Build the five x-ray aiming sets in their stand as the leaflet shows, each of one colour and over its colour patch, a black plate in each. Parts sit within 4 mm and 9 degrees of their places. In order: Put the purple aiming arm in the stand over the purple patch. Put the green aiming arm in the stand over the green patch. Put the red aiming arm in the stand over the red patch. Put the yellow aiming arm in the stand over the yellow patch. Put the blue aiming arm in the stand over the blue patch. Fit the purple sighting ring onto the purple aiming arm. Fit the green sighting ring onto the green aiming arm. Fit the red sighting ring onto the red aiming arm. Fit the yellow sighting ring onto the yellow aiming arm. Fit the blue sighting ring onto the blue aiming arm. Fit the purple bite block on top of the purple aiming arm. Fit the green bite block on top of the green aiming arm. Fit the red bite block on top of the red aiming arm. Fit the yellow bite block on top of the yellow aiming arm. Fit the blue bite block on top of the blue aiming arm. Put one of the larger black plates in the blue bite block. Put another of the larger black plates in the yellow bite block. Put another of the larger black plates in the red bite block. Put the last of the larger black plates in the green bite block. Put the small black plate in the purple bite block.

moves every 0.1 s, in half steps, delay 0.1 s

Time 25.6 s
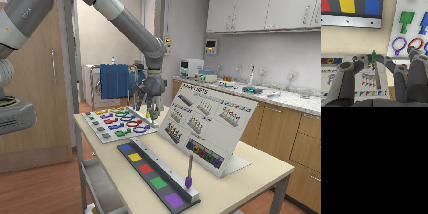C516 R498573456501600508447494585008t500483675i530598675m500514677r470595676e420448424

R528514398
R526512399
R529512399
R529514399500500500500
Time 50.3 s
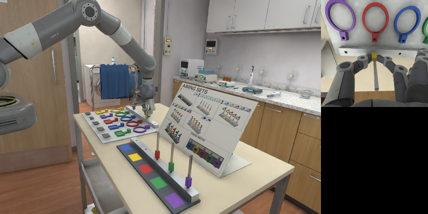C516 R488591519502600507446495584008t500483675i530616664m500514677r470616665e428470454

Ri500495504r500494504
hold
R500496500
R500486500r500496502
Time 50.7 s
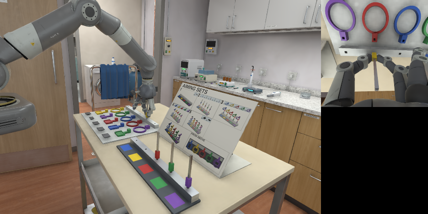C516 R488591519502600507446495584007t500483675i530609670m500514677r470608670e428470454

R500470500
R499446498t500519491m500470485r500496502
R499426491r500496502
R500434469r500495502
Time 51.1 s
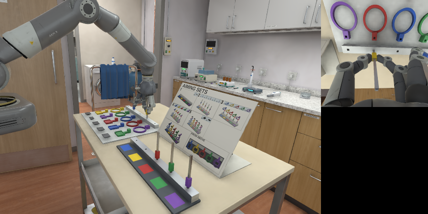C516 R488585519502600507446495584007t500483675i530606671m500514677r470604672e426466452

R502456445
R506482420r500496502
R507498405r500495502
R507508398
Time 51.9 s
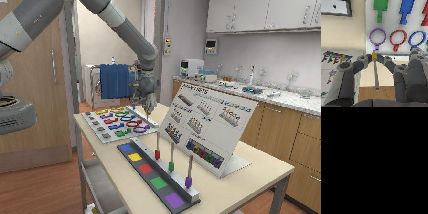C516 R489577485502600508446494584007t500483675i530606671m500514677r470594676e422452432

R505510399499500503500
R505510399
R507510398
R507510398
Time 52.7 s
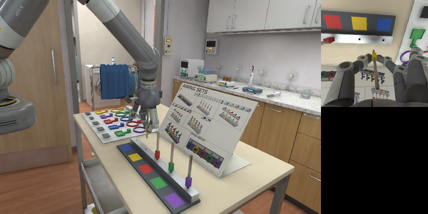C516 R492581440501600509447493584007t500483675i530606671m500514677r470594676e421447411

R503504454
R501502471
R501502483
R500500493t500518492m500472486
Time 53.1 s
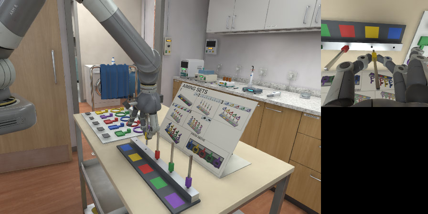C516 R492582429500600509447492584007t500483675i530606671m500514677r470594676e421447406

R499500498
hold
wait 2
R499504498
R496506498
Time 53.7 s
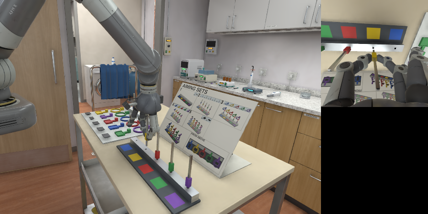C516 R492582428500600509447493584008t500483675i530606671m500514677r470594676e421447406

R496508498
R496508498501500497500
R497510499
R497510499
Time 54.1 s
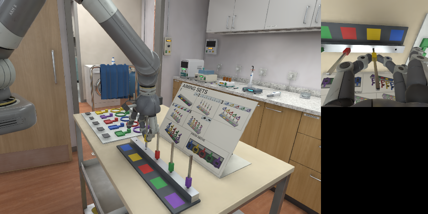C516 R492584428500600509447493584008t500483675i530606671m500514677r470594676e421447406

R500510500
R500510500
R500510500
R500510500
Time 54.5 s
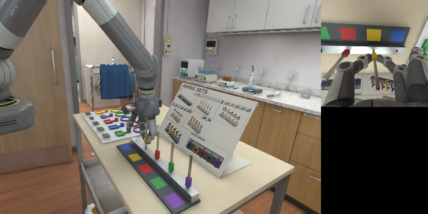C516 R491587427501600509447493584008t500483675i530606671m500514677r470594676e422448406

R500508500
R500508500
R500510500
R500510500
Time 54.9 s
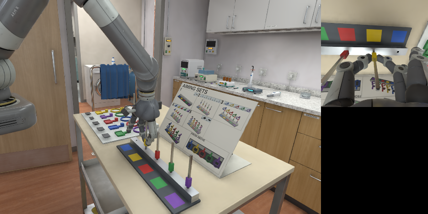C516 R491588427501600509447493584008t500483675i530606671m500514677r470594676e423449406

R500510500
R500510500t500513495i500501499m500479491
Rt500505498m500493497
Rt500499500i500501500m500501500
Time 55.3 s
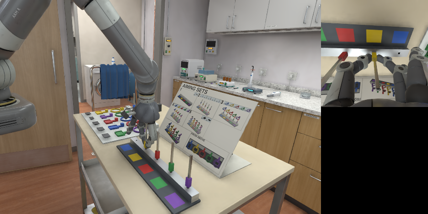C516 R491591427501600509447493584008t500483675i530606672m500514677r470594676e425450406

Rt500498500m500502500
Rt500496500i500503498m500502500
Rt500496500m500503500
Ri500500501
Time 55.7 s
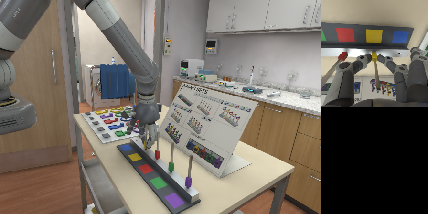C516 R492591427501600509447493584012t500481675i530605672m500516678r470594676e424450406

Ri500505497m500503500r500509496
Ri500511492m500503500r500517491
Ri500508494r500517491
Rt500499501i500512490r500516490
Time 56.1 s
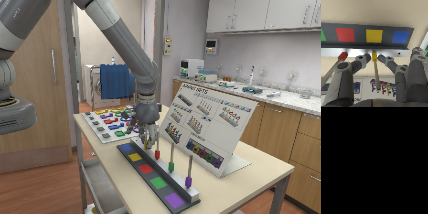C516 R492591427501600509447493584019t500478675i530610669m500520678r470602673e425450406

Rr500515489
Ri500510492r500512491
R500498500r500508493
R498486501i500508493
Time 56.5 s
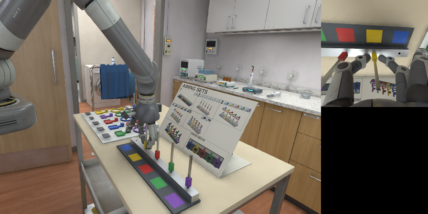C516 R492591427501600509447493584021t500477676i530616664m500521678r470621660e425450406

R498468501t500499500m500502500r500502498
R500438500i500503497r500504496
R500414500i500504496m500501500
R499400503t500499500
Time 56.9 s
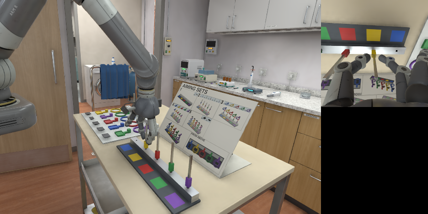C516 R491586427501600509447493584022t500476676i530622660m500522678r470621660e420447406

R498400508r500505496
R493418527
R488444551r500503497
R484472579
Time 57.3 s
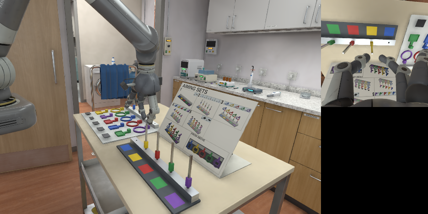C516 R491563430502600509447493584024t500475676i530622660m500522678r470624657e409440407

R480492600
R477500607
R476504605
R476504605
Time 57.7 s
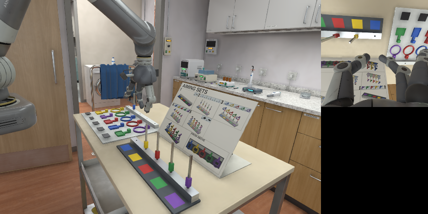C516 R487559447501600509447493584024t500475676i530622660m500522678r470625657e407439413

R477504607500500500500
R477504607
R475504606
R475504603500500500500
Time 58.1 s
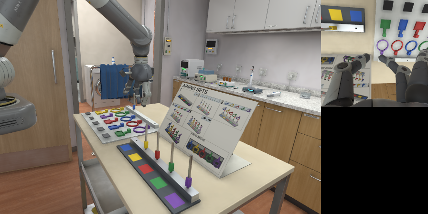C516 R482560474501600508447494584024t500475676i530622660m500522678r470625656e409441422

R476502605499500498500
R477504607
R476504605
R476504605
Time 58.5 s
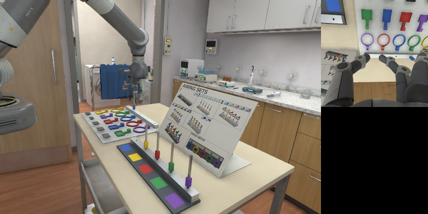C516 R476561497502600507447495585024t500475676i530622660m500522678r470625656e412445433

R476502605500500500500
R476504605
R476504605
R478504604
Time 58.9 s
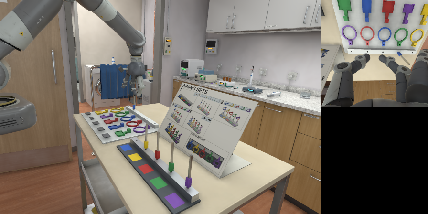C516 R471562521501600506447495585024t500475676i530622660m500522678r470625656e414452446

R478504604501500497500
R479504601
R478502592
R484502570
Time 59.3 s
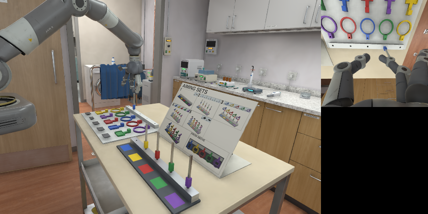C516 R466563544502600506447496585024t500475676i530622660m500522678r470625656e415462460

R488502551
R493500532
R497500518
hold
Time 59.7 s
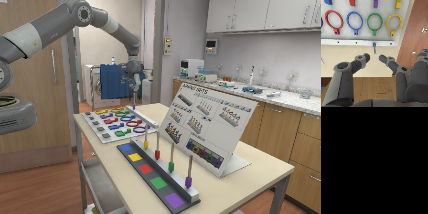C516 R463563556502600506447496585024t500475676i530622660m500522678r470625656e415469469

R499500503
hold
R500500500
R500502500
R502514499
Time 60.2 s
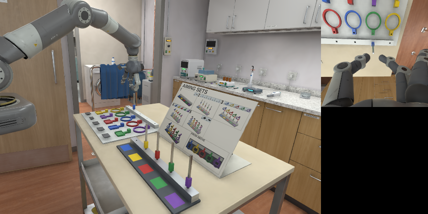C516 R463563557502600507447496585024t500475676i530622660m500522678r470625656e415470469

R502530499
R502554499
R502574499500498500500
R501582497
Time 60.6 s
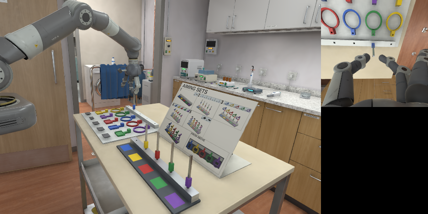C516 R464570557502600507447496585024t500475676i530622660m500522678r470625656e416472470

R500578500
R500562500
R500546500t500501500i500503497
R500528500t500504499i500502498m500495499r500498502
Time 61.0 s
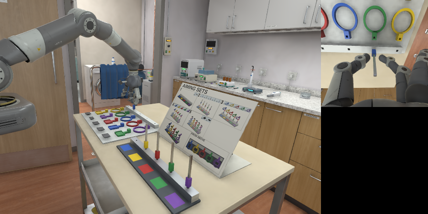C516 R464587557502600506446496584024t500475676i530622660m500522678r470625656e419479473

R499516498t500502500i500503497m500498500r500500501
R499508498t500504498i500503498m500494498r500498502
R500502500t500500501i500505496m500501500r500500499
Rt500499500
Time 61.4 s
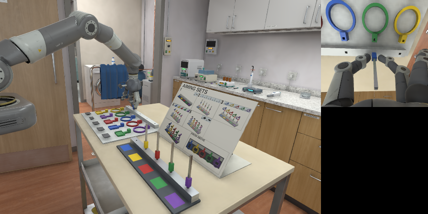C516 R464591557502600506446496584019t500478676i530621660m500520677r470625657e419480474

Rt500503501i500502498m500499502r500502498
Rt500505500m500497501
hold
Rt500505500m500494500
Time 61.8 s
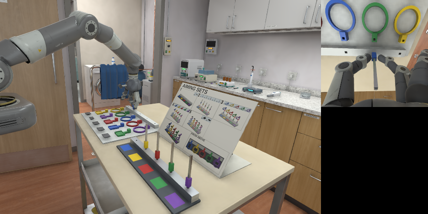C516 R464591557502600507446496584018t500479676i530623658m500520678r470620661e419480474

Rt500506498i500501499m500490497r500503498
Rt500513494i500498501m500478490r500499501
Rt500519491i500494505m500470484r500495504
Rt500516492i500492506m500475487r500492506
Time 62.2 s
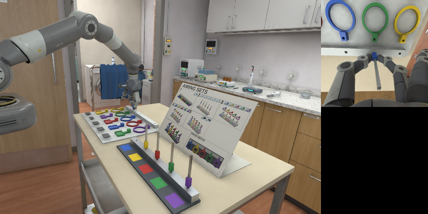C516 R464591557502600507446496584010t500483676i530622660m500516679r470622659e419480474

Rt500516493i500493505m500476488r500492506
Ri500495503m500476489r500492506
Ri500499501r500492505
R500498500i500501499r500492505
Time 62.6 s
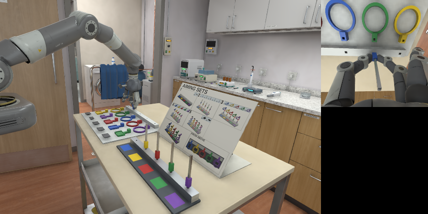C516 R464591557502600507446496584008t500484675i530607671m500515678r470613666e419480474

R500484500r500492505
R499466498r500492505
R500442496
R502426485
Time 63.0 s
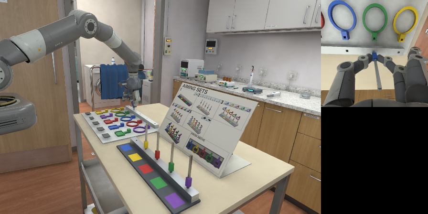C516 R464588557502600507446496584008t500484675i530603673m500515678r470604672e419479473

R507436461
R511460433
R516484409
R518500396
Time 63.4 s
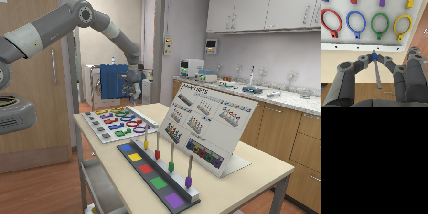C516 R465575548503600507446496584008t500484675i530603674m500515678r470600675e417468465

R517508392501500502500
R517508392
R517508392
R518508394
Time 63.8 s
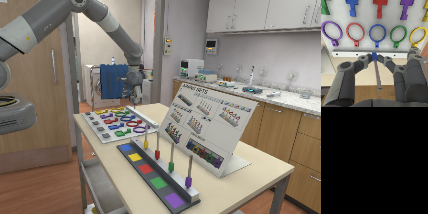C516 R468576528502600508446495584008t500484675i530603674m500515678r470600675e418457450

R517508395
R516508393499500503500
R517508392
R518508394
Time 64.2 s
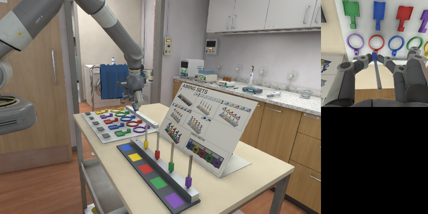C516 R472578501502600508446494584008t500484675i530603674m500515678r470600675e417450437

R517508395
R517508392
R517508392501502502500
R518508394
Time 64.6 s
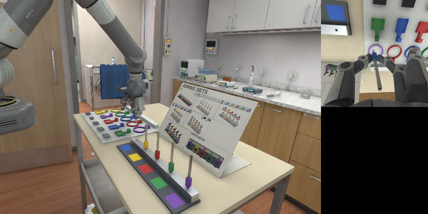C516 R476580478501600508446494584008t500484675i530603674m500515678r470600675e417446425

R517508399
R515508407
R510506427
R508504447
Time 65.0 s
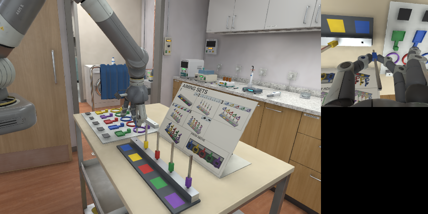C516 R479581458501600509447493584008t500484675i530603674m500515678r470600675e416444415

R506502466
R503502482
R502500492
hold
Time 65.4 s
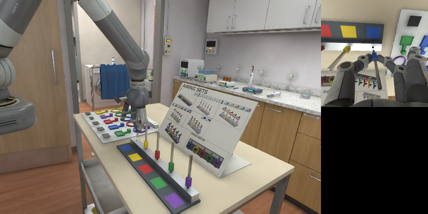C516 R481582447501600509447493584008t500484675i530603674m500515678r470600675e416444411

hold
hold
R497502499
R496506498501500502500
R496508498
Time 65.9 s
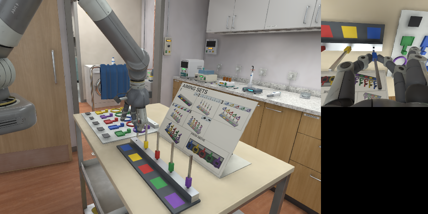C516 R481582446501600509447493584008t500484675i530603674m500515678r470600675e416444411

R496508498503500501500
R497508499503500501500t500515494
R499508498
R500510500
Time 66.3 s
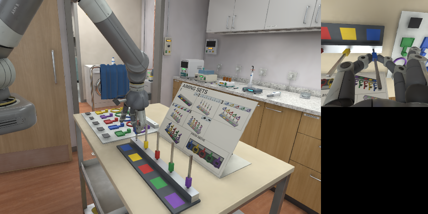C516 R480584446500599510447491584008t500484675i530603674m500515678r470600675e417445410

R500510500
R500510500
R500510500
R500510500
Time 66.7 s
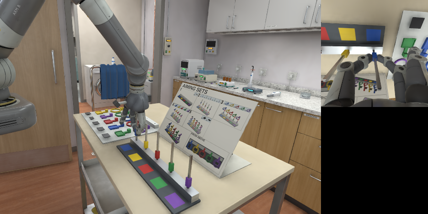C516 R480587446500599510447491584008t500484675i530602674m500515678r470600675e419446410

R500508500t500514494
R500508500m500477489
R500510500
R500510500
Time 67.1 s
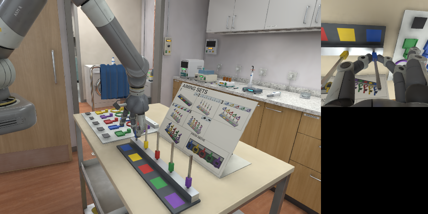C516 R480589446499599510447491584008t500484675i530602674m500515678r470600675e420447410

R498510501
R498508501t500507497i500503498m500488495
Rt500501500i500501500m500499500
Rt500498500m500501500
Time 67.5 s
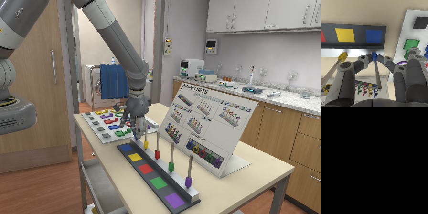C516 R480591446500599510447491584008t500484675i530602674m500515678r470600675e421448411

Rt500497500m500502500
Rt500496500m500503500
Rt500496500m500504500r500502499
Ri500503498r500505497
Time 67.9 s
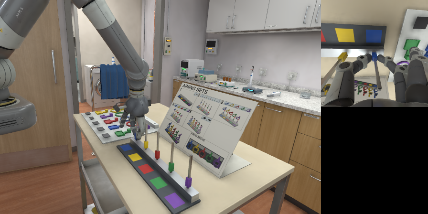C516 R480591446500599510447491584014t500481675i530603673m500518678r470600675e421448411

Ri500512492r500513491
Rt500498500i500516488r500518488
Ri500515488m500501500r500517488
Ri500509493r500513490
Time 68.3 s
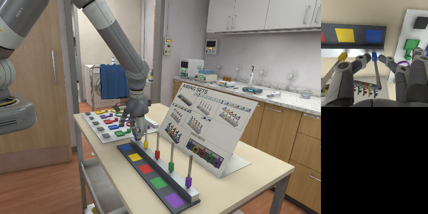C516 R480591446500599510447491584020t500478676i530612667m500521678r470611668e421448411

Ri500508494
Ri500505496r500505496
hold
Ri500502498r500504496
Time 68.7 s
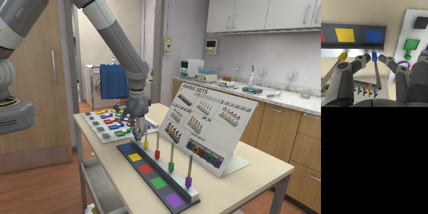C516 R480591446500599510447491584021t500477676i530623659m500521678r470621661e421448411

R500492500
R500480500r500501499
R499456498t500498500i500503497m500502500
R500430500
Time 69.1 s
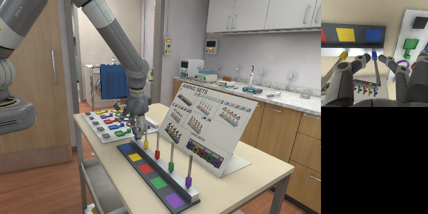C516 R480589446500599510447491584021t500477676i530622659m500521678r470624657e420447410

R500412500
R501406502501502502500
R502420515
R506448534
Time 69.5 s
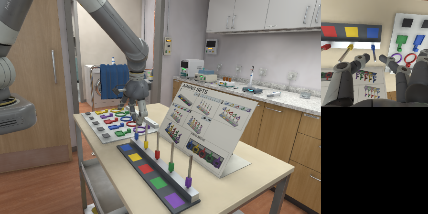C516 R480571446500599511447491585025t500475676i530622659m500523678r470625657e409440409

R512486556499500498500
R516522574498498497500
R520544584498498497500
R519554587497500495500
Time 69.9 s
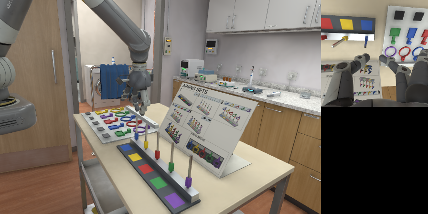C516 R482567457501599510447492584025t500475676i530622659m500523678r470625657e410440413

R517556588499500494500
R515556589500500493500
R518554585500500493500
R516550579499500494500
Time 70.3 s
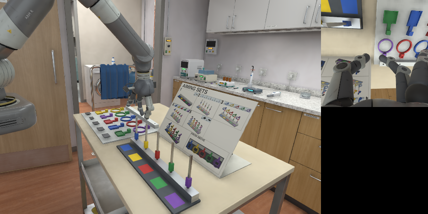C516 R486577474503600509447495585025t500475676i530622659m500523678r470625657e421449425

R514540566
R511530549500500496500
R507520531
R504512519
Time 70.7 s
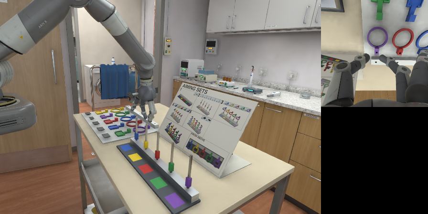C516 R490588491507600507447498585025t500475676i530622659m500523678r470625657e427457435

R503508510
R502502503
hold
hold
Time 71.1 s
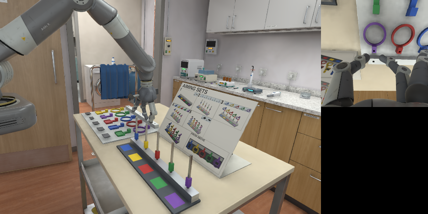C516 R490590494507599507447498585025t500475676i530622659m500523678r470625657e428459437

R500512500
R499528498
R499538498
R498540501i500502498m500499500
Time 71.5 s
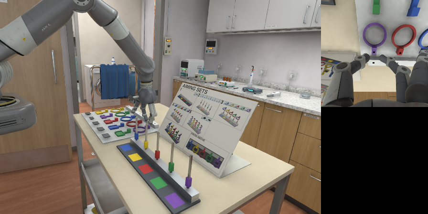C516 R490593494508599507447498585025t500475676i530622659m500523678r470625657e429460438

R498530501502498499500t500503499i500501499m500494498r500498501
R498518501t500502500i500502498m500498500r500499500
R500506500t500504499i500502498m500493498r500498501
Rt500501501i500503497m500501501r500502499
